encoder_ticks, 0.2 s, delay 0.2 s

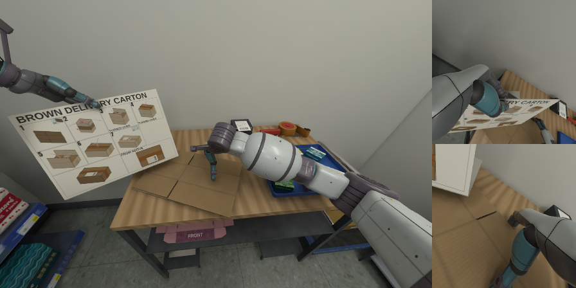R joints 85 32 -65 110 -141 86 -120, 717 -3 20, -9 4 -100, 99 13 -8, 119, tips 21 -33 140, 29 148 140, 6 150 142. L joints 76 64 -17 103 85 -87 86, 730 391 333, 11 -81 -58, -73 -46 50, 0, tips 20 -47 153, 28 -63 154, 6 -67 154. Torso joints 429. Base. Camera 226 -5 535, 79 -4 -61, -6 -100 0
3020,2413,1308,3301,444,3024,685,119,21,-33,140,29,148,140,6,150,142,2916,2774,1857,3218,3016,1062,3022,0,20,-47,153,28,-63,154,6,-67,154,429,0,0,2048

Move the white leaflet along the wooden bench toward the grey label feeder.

3040,2451,1356,3340,525,3059,695,119,22,-22,147,29,150,139,6,139,149,2918,2773,1856,3218,3016,1059,3024,0,33,-75,141,29,-47,148,6,-59,151,429,0,0,2048
